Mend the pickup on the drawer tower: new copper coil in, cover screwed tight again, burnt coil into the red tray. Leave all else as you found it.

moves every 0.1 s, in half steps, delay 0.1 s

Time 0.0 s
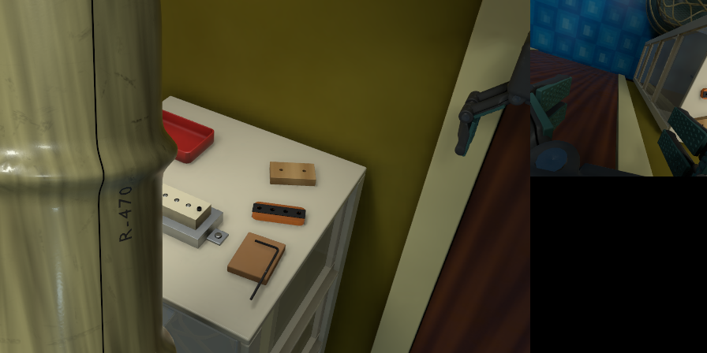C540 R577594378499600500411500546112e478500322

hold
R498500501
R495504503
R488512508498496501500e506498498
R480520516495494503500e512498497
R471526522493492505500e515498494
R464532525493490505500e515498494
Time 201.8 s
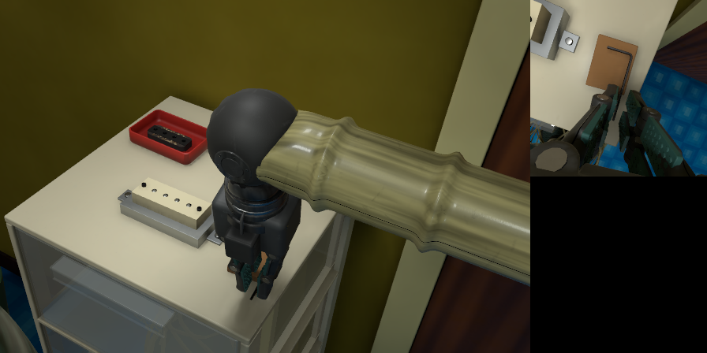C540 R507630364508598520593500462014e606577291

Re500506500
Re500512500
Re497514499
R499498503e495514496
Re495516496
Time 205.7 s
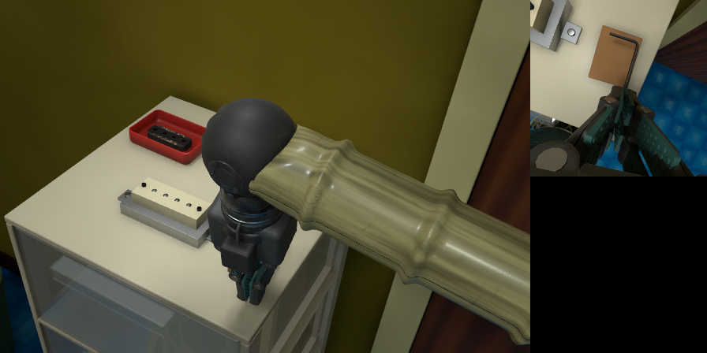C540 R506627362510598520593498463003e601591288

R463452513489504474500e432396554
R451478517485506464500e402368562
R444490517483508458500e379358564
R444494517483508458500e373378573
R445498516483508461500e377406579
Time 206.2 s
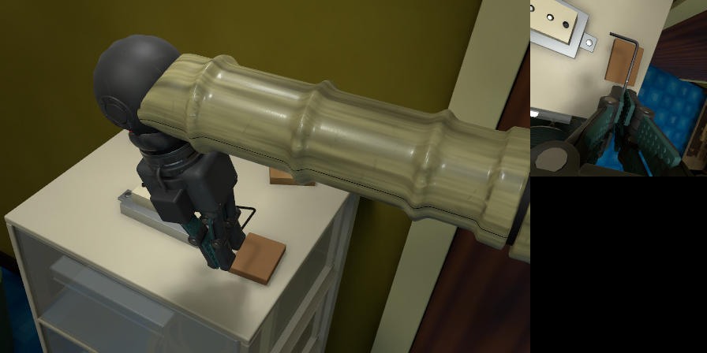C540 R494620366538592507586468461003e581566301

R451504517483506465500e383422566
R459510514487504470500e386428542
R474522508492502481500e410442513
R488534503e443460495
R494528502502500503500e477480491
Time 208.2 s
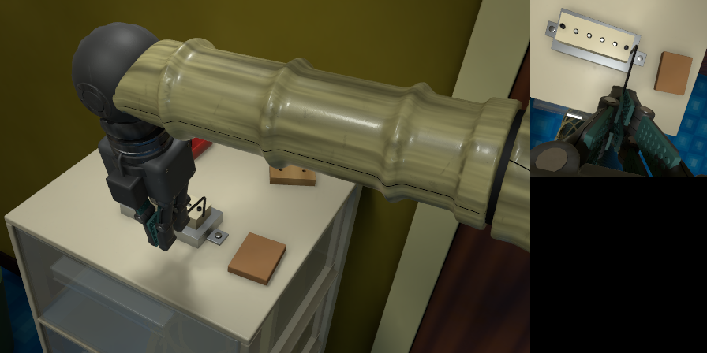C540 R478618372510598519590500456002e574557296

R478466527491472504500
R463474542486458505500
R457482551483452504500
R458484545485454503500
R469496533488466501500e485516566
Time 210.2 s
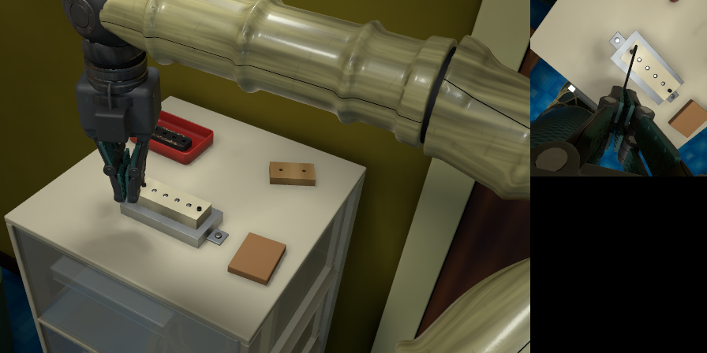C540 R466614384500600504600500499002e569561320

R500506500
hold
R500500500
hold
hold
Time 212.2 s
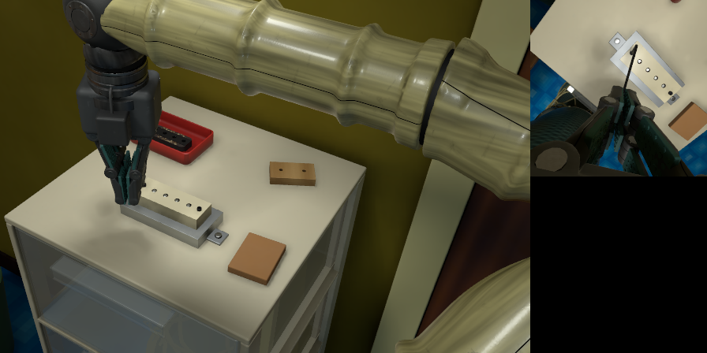C540 R466615384500600504600500500002e569561320

R499512496514500500500
R499520488529500500500
R500524486534500501500
R501522487530500501500
R500514493517500500500
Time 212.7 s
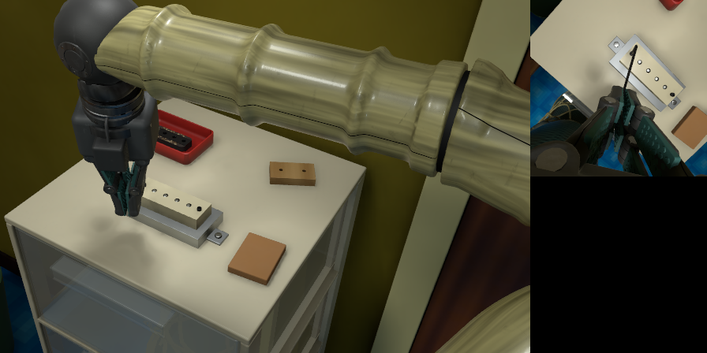C540 R466619382500598522600500500002e572560313

hold
hold
hold
hold
R498502501
R499504503500500500500
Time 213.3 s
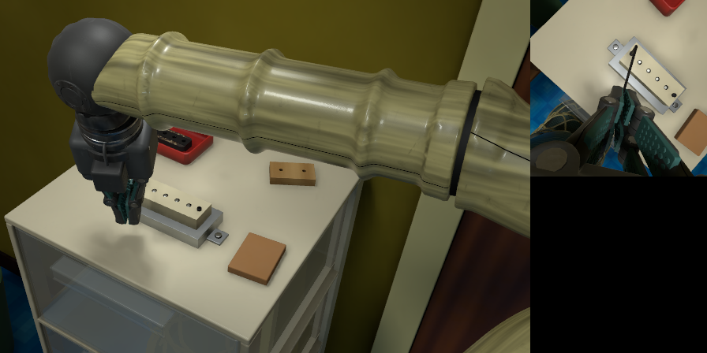C540 R466620381500596529600500499002e573560310

hold
hold
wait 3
R497500502497504499500
R490498500497512499500
R481498501497524499500e468474510
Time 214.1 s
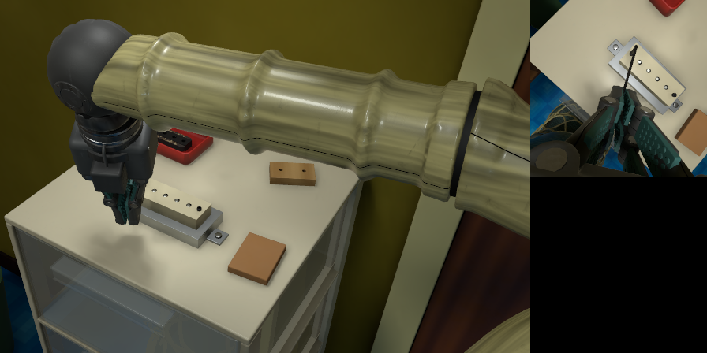C540 R465620381500596529600500497002e571558310

R473500504499534498500e455462512
R466500507500546500500e433448512
R459500511500556500500e416438512
R456500518500562500500e405438514
R460498523500562500500e404444515
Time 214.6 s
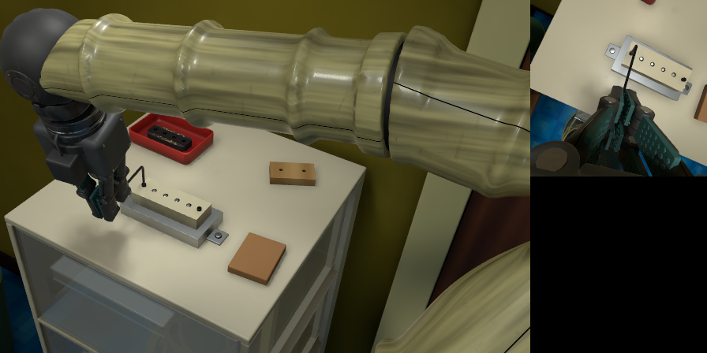C540 R457620383512596525591500458002e552544313

R463498528500562500500e406452516
R465500531502562499500e409460516
R470498535502562499500e412466517
R473498538502562499500e416470516
R479498541502560499500e422476517
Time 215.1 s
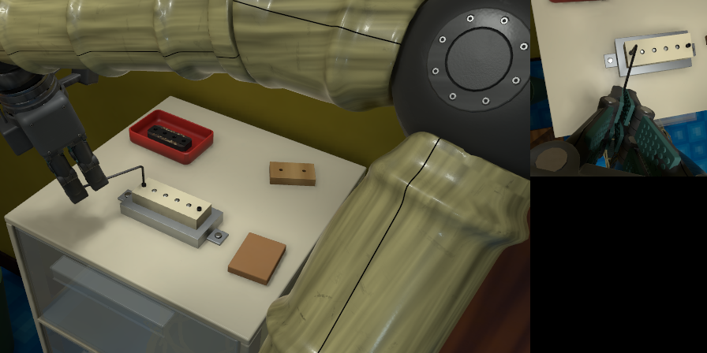C540 R448620391525596513552498414002e528534319

R482500541503560498500e425482518
R491498543503560501500e435486518
R494496545503562501500e440492519
R500498546502562499500
R506498547501562497500
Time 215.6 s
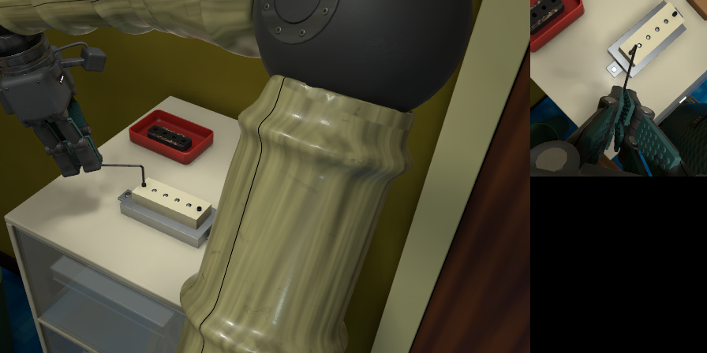C540 R445621403528596498496499400002e510531325

R512498545502562499500
R516498545502562499500
R521498541502562499500e471504518
R526498538502560499500e480504516
R529498536502560499500e485504513
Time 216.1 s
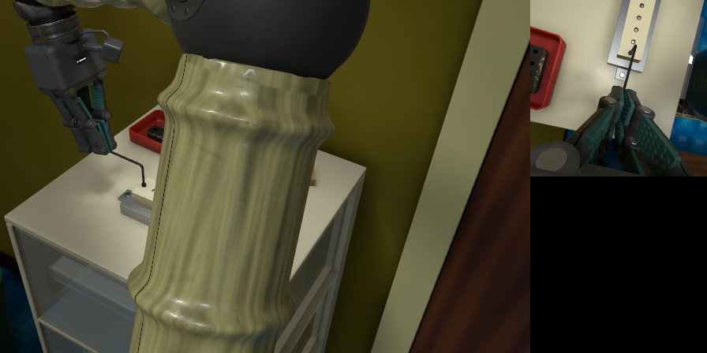C540 R449621414523596482442498419003e501532330

R534498532501562497500e487502509
R538498530501562497500e492502506
R541498525502562499500
R545498520502562499500
R548498513502564499500
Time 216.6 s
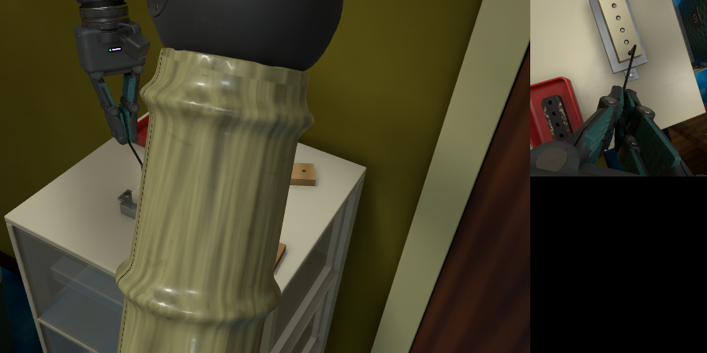C540 R457621421512595472409499458003e499533332

R549498508502564499500
R548498503501564497500
R549498498499562498500
R549498493499562498500
R542498491500552500500
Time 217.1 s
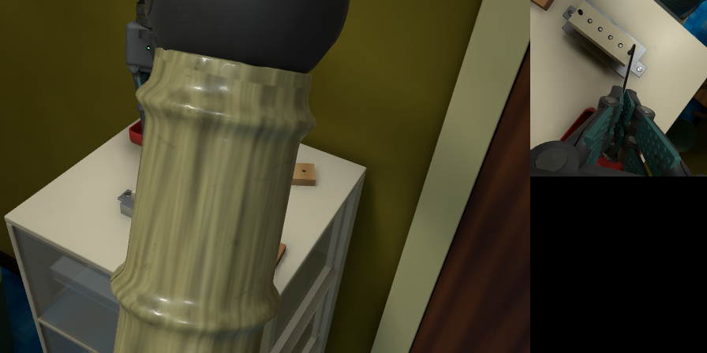C540 R469621422494595471402500520003e500530326

R531498489502538499500e509490474
R517498493501520497500
hold
hold
R494498502500484500500
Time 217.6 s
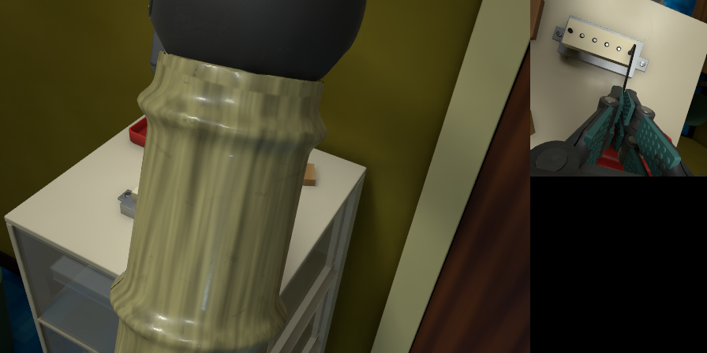C540 R474621421488596473409500542003e501529323

R482496505500468500500
R474496508500460500500
R474498508498462501500
R486500505498476501500
R496500501
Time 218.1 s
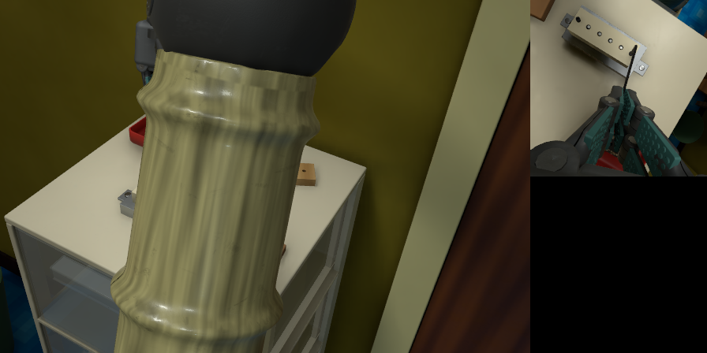C540 R469620422496595471401501516002e500531328

R499500498501498502500
hold
hold
R500500500
R498498501500498500500
R498498501500496500500
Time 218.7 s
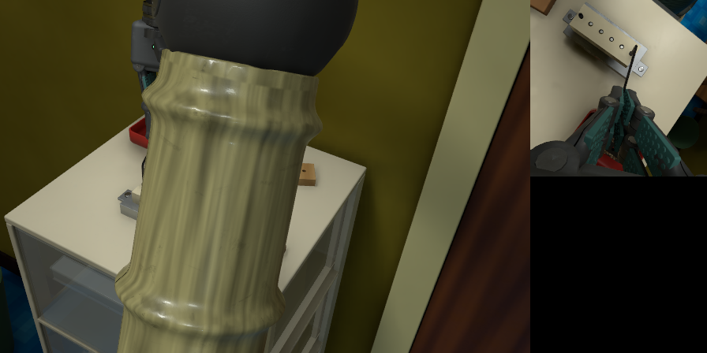C540 R469620422496596471401500514002e501531328

R498496501500498500500
R502494499500504500500
R503494498500506500500
R502494499500502500500
R498492501500498500500
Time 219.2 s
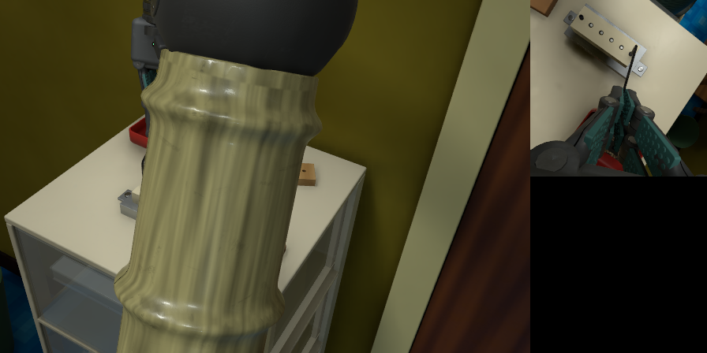C540 R469619422495596471401500515002e500531327

R498490501
hold
hold
hold
hold
R499498498
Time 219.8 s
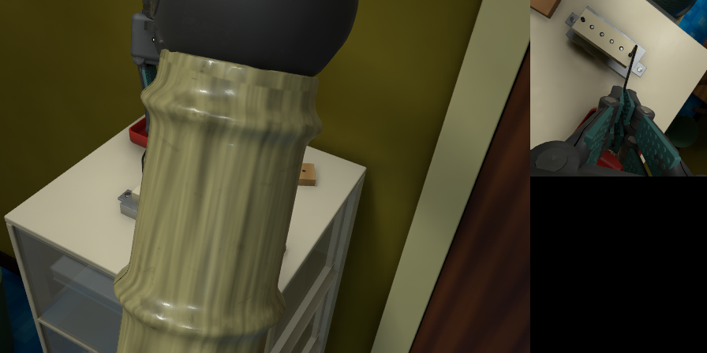C540 R469617423496596471401500514002e500531327

hold
hold
hold
R498494497502492499500
R494488492504480499500
R483486482507456500500
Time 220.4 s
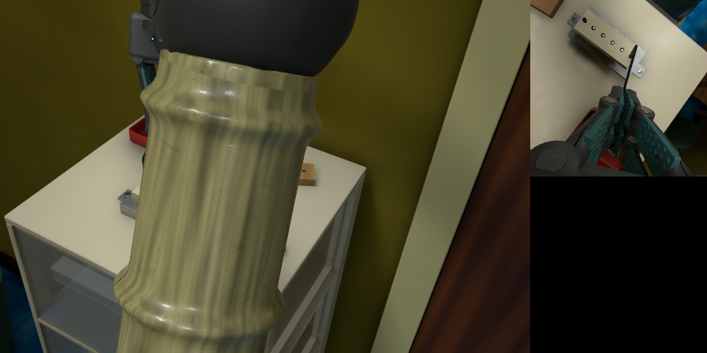C540 R468617422497596471400500510002e500530327

R477490474508432502500
R475492464509416503500e540494473
R478492454511408505500e557494463
R484490445510408508500e570498457
R490490439508410509500e582502453
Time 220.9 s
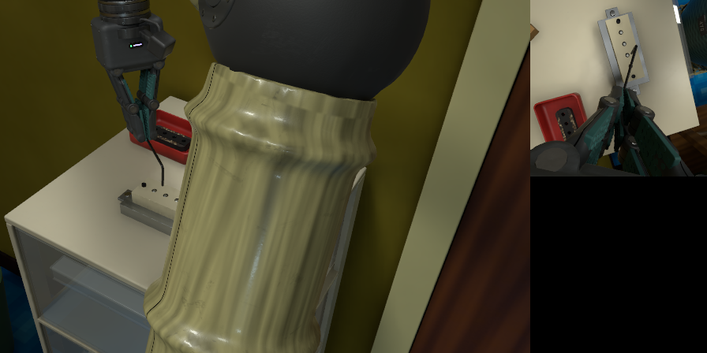C540 R463614411512598485423500436002e512528317

R498492433507410510500e596510453
R509494431505412511500e608520455
R519492432503414512500e615532460
R526492431501416512500e618542463
R528494438500424510500e609546471
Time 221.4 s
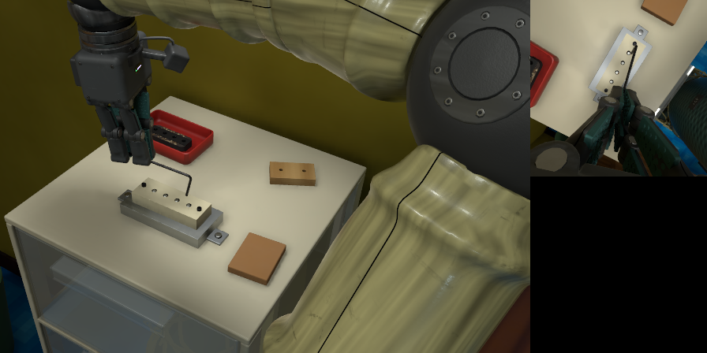C540 R465612395509600499487500401002e534532307

R527498448498436508500
R518504466496456505500
R511510480495474503500
hold
R501504497500498500500
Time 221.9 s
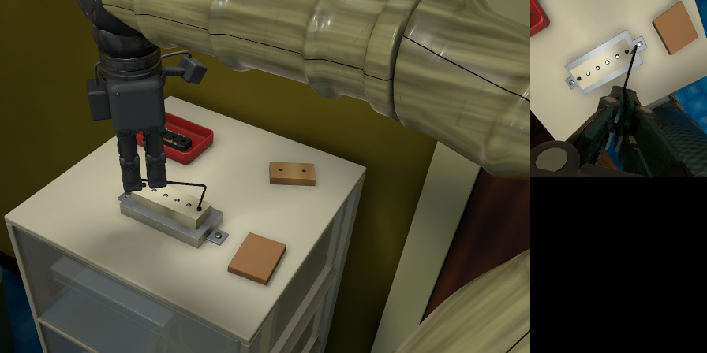C540 R470612384503600500530499405002e555542302

hold
R500500500
hold
hold
R497500502
R496502508
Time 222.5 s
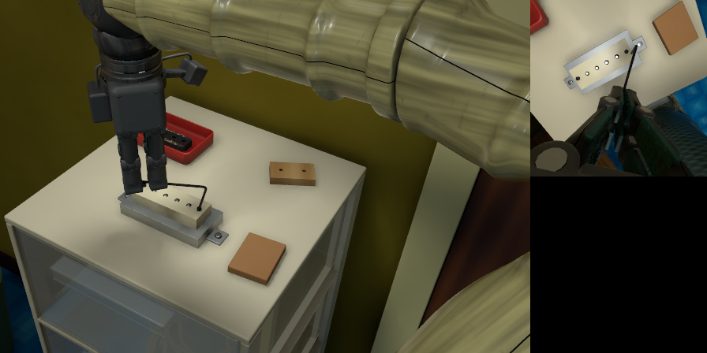C540 R470613384503600501530500405002e555542302

R494502509
R494504509
R496504505
R498504501
R500504500
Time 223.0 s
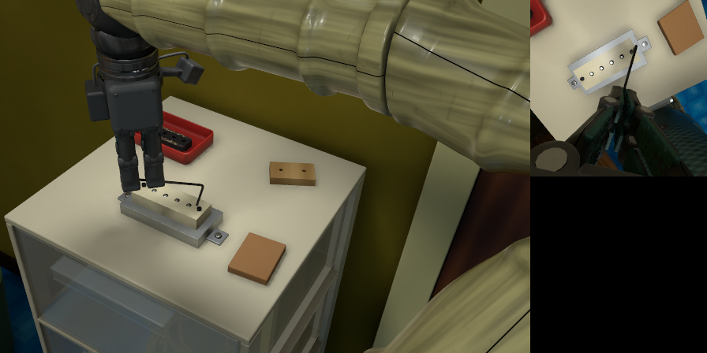C540 R469614386503600501530500405002e554542303

R500504500
R498504501
R500504500
R499504498
R500500500
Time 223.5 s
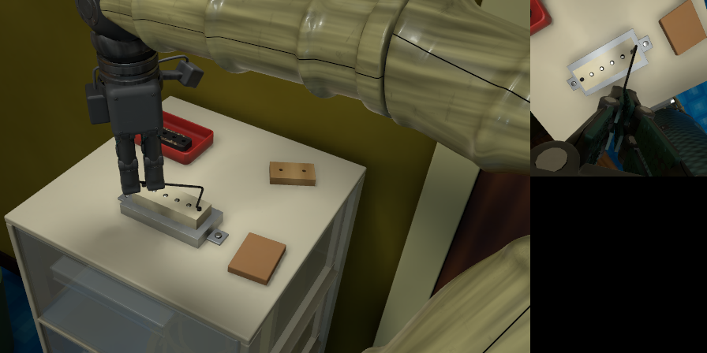C540 R469615386503600501530500405002e554542304

hold
hold
hold
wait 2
R499500498
R498502497
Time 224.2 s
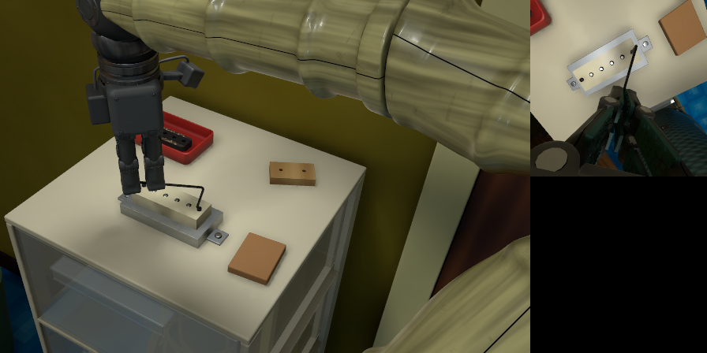C540 R469615386503600501530500405002e554542304

R499502498
R499502503
R501502502
R502504499501500502500
hold
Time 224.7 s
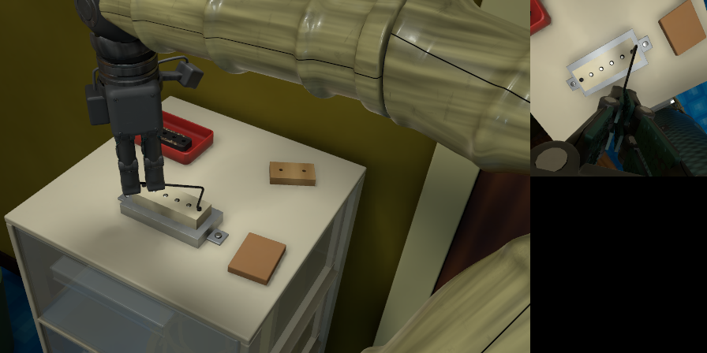C540 R469615386503600501530500405002e554542303

R501504502
R501502502
R502502499
R502500499
R501502502501500497500
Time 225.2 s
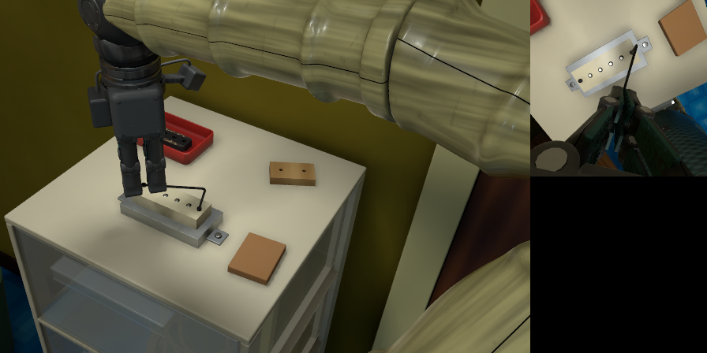C540 R470615386503600501530501405002e555542303

R496510501504500485500
R489518498508500473500
R487524495511500466500
R488524496510502469500e439470513
R493514497506500481500e468488517
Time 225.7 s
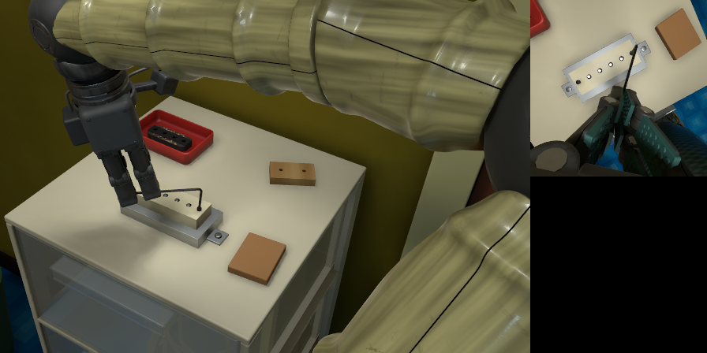C540 R467620385525597508530500405002e541535304

Re492500510
R502500499500500500500
hold
hold
R498500504500506500500
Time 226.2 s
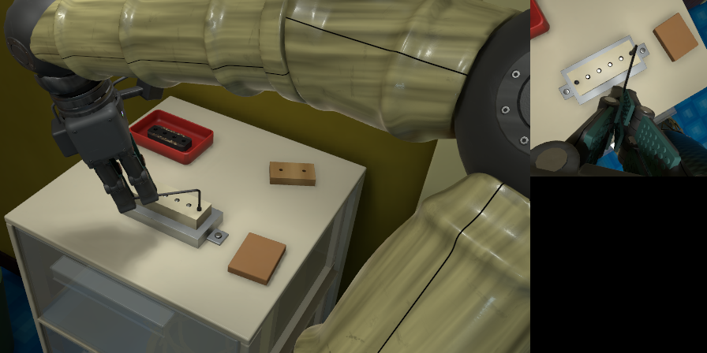C540 R466620385527596509530500405002e540535305

R496500508498512501500
R494500516498522501500
R494500526498534501500
R495500535500548500500
R499498542501558502500e451488524
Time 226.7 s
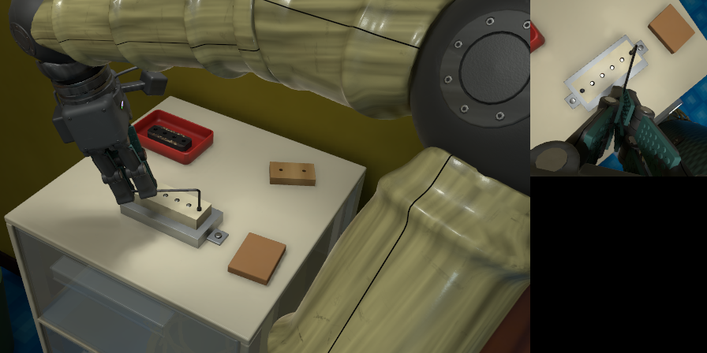C540 R465620389528596502509499400002e535533308

R503498544503562501500e455492526
R509498545502562499500
R512498543502562499500
R519498542500562500500
R524498539502562499500
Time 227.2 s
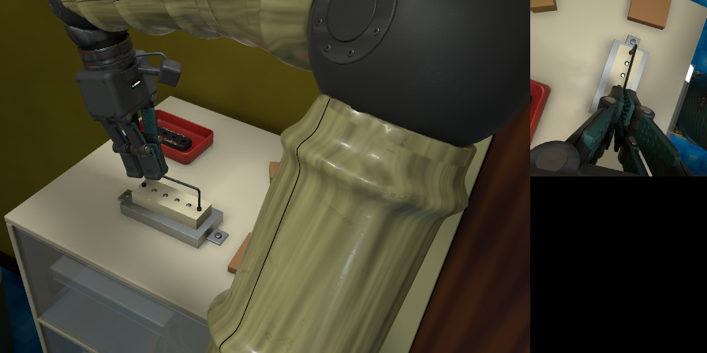C540 R468620402523596485448499414002e520530316

R528498537502562499500
R531498532502560499500e485500513
R536498528502562499500e491502508
R539498524502562499500
R540496519502560499500
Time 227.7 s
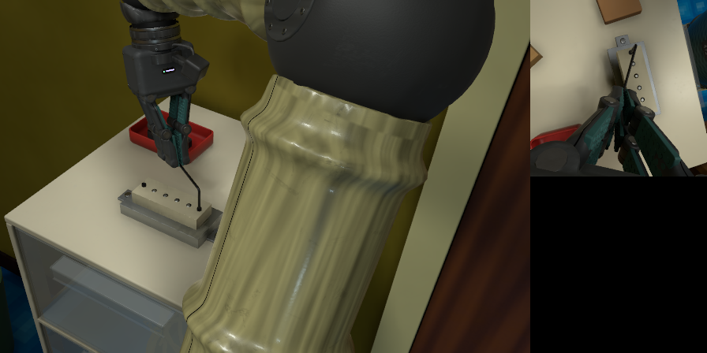C540 R477620410511596474410499457003e516530319

R545498516500562500500
R546498510499562498500
R548498506499564498500
R546498500501562497500e503492479
R547498494501562497500
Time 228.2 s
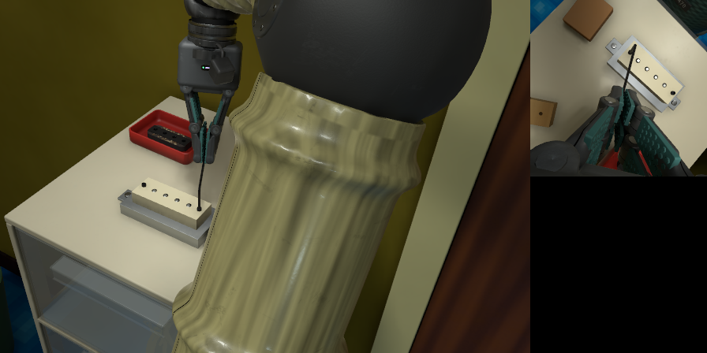C540 R488620412495596472401499514003e516529316

R548498489500562500500
R546498483500564500500
R545498477499564498500
R541498472501564497500
R536498468501562497500
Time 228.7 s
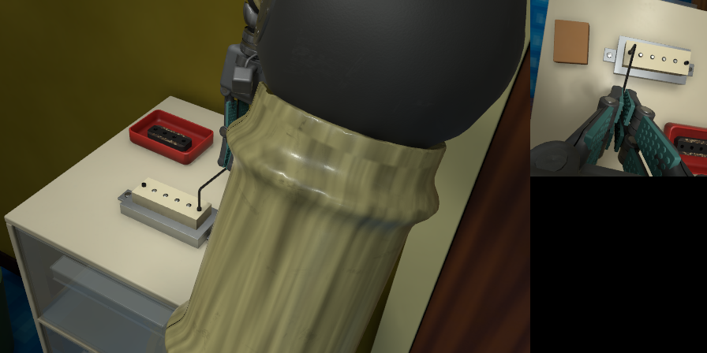C540 R499620407480596479425499566003e514525306

R534498465499562498500
R529498461499562498500e478482443
R525498459499562498500e521492432
R518498456499560498500e585508422
R514498454498560501500e628526415
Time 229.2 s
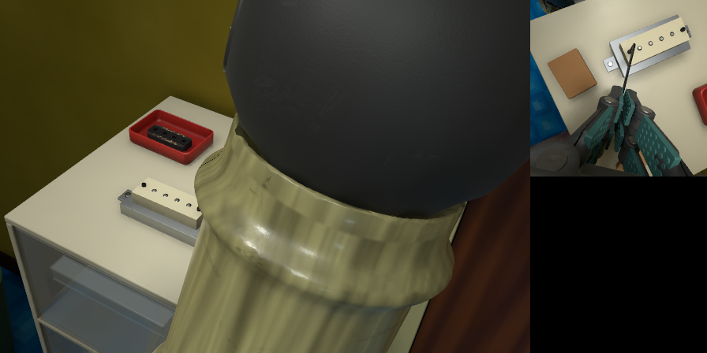C540 R506620398474596493471500596003e519523289

R509500453499560503500e637540416
R503498459498554501500e616544428
R501500466497542502500e585538447
R499500477498526501500e548522467
Re520508484
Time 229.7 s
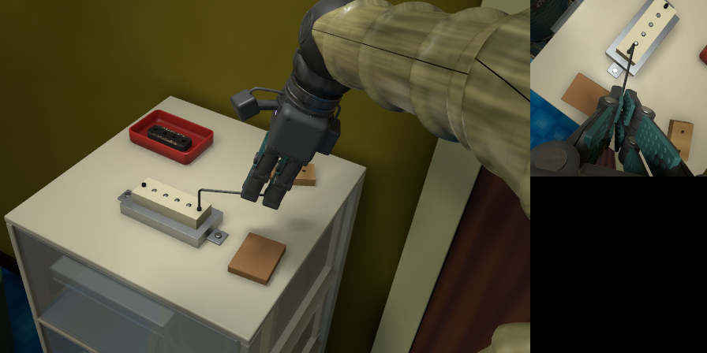C540 R507620389472596504512499599003e544532273

hold
hold
R498500501498492501500e526516514
R498500511498480501500e556534532
R497500521498468501500e574548548
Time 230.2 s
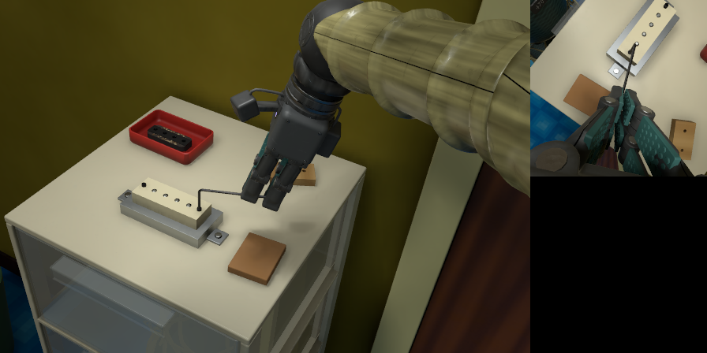C540 R507620390472596502506500600003e550535276

R495498525500464500500e566546554
R495500525501466502500e540532548
R496500519501472502500e520518537
R498500511500484500500e509508520
hold
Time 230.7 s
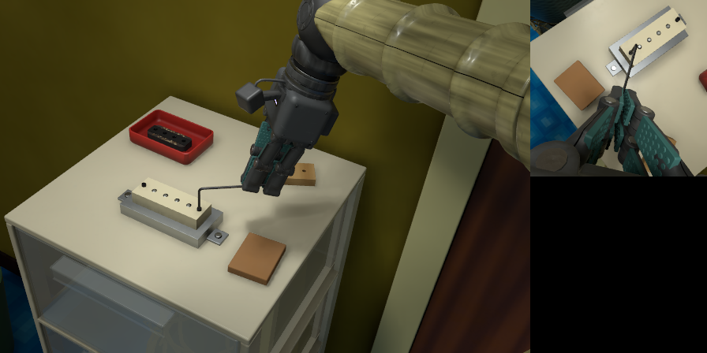C540 R507620396472596494480500598002e560542287

hold
hold
R499498503500498500500
R499496503
R500494500500502500500
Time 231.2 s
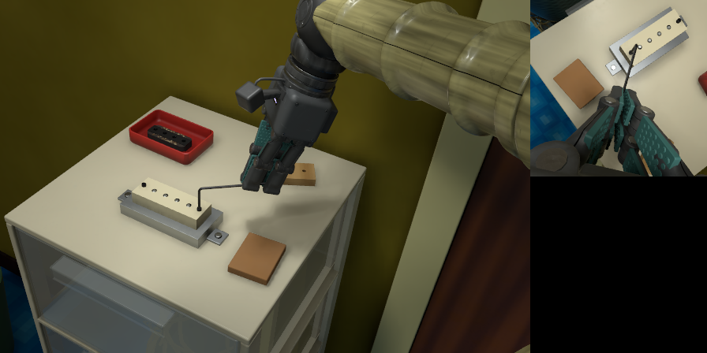C540 R506620396472596493478500598002e560542287

R501494497500506500500
R501494497500502500500
R498494501500498500500
R498492501
R500492500
